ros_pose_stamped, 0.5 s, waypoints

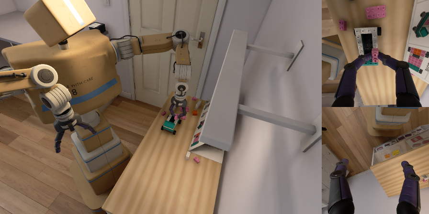R 283 -122 1043, 0 0 -100, 0 100 0, 126, tips 0 -74 146, 0 74 147. L 338 413 892, 0 0 -100, 90 44 0, 9, tips 0 13 145, 0 -13 146. Base. Camera 811 -146 1660, -53 48 -70, 63 77 5
right_pose: {position: {x: 0.2830, y: -0.1217, z: 1.0428}, orientation: {x: 0.000, y: -1.000, z: 0.001, w: 0.001}}
right_gripper: {position: 0.1261}
right_thumb: {thumb_x: 0.0000, thumb_y: -0.0744, thumb_z: 0.1461}
right_index: {index_x: 0.0000, index_y: 0.0736, index_z: 0.1467}
left_pose: {position: {x: 0.3377, y: 0.4130, z: 0.8918}, orientation: {x: -0.531, y: -0.848, z: 0.002, w: 0.000}}
left_gripper: {position: 0.0091}
left_thumb: {thumb_x: 0.0000, thumb_y: 0.0129, thumb_z: 0.1450}
left_index: {index_x: 0.0000, index_y: -0.0127, index_z: 0.1458}
base: {forward: 0.0000, left: 0.0000, turn_left: 0.000}

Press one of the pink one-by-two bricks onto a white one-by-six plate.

right_pose: {position: {x: 0.2826, y: -0.1223, z: 1.0429}, orientation: {x: 0.000, y: -1.000, z: 0.001, w: 0.001}}
left_pose: {position: {x: 0.3370, y: 0.4141, z: 0.8743}, orientation: {x: -0.530, y: -0.848, z: 0.002, w: 0.001}}
left_gripper: {position: 0.0000}
left_thumb: {thumb_x: 0.0000, thumb_y: -0.0131, thumb_z: 0.1300}
left_index: {index_x: 0.0000, index_y: 0.0258, index_z: 0.1208}
base: {forward: -0.0001, left: 0.0000, turn_left: -0.001}
